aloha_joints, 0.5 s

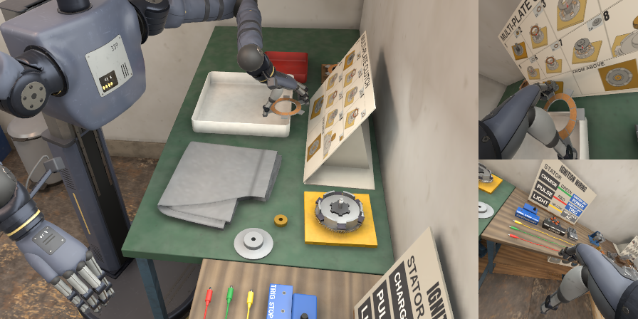R joints -4 142 -34 123 -17 3 148, 415 -447 1052, 0 0 -100, 100 0 0, 96, tips 15 -12 123, 21 106 124, 4 106 125, -13 107 122, -28 104 102. L joints 65 66 -80 128 39 -102 109, 447 340 942, -2 5 -100, -63 -78 -2, 96, tips 15 19 119, 21 -117 117, 4 -117 119, -13 -112 119, -28 -109 99. Torso joints 725. Camera 892 -688 1705, -39 65 -65, 87 49 -4
[1.127, 1.157, -1.392, 2.229, 0.681, -1.784, 1.899, 1.00, 0.015, 0.019, 0.119, 0.021, -0.117, 0.117, 0.004, -0.117, 0.119, -0.013, -0.112, 0.119, -0.028, -0.109, 0.099, -0.063, 2.476, -0.601, 2.155, -0.302, 0.060, 2.580, 1.00, 0.015, -0.012, 0.123, 0.021, 0.106, 0.124, 0.004, 0.106, 0.125, -0.013, 0.107, 0.122, -0.028, 0.104, 0.102, 0.725]

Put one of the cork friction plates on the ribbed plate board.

[1.045, 1.445, -1.330, 2.180, 0.769, -1.707, 2.009, 1.00, 0.015, 0.014, 0.121, 0.020, -0.113, 0.119, 0.004, -0.116, 0.119, -0.012, -0.112, 0.119, -0.028, -0.108, 0.100, -0.064, 2.477, -0.601, 2.155, -0.302, 0.059, 2.580, 1.00, 0.015, -0.012, 0.123, 0.021, 0.106, 0.124, 0.004, 0.106, 0.125, -0.013, 0.107, 0.122, -0.028, 0.104, 0.102, 0.725]
